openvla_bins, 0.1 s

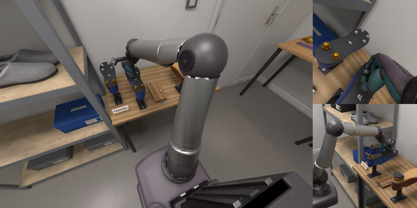R -169 -179 718, 2 62 79, -61 -62 50, 13, tips 18 27 106, 17 66 107, 7 43 74, -10 40 66, -21 39 59. Base. Camera 627, 0 -61 -79

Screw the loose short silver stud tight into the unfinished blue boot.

127 128 127 127 104 96 35 128 128 128 128 128 128 128 128 128 128 128 128 128 128 128 128 128 128
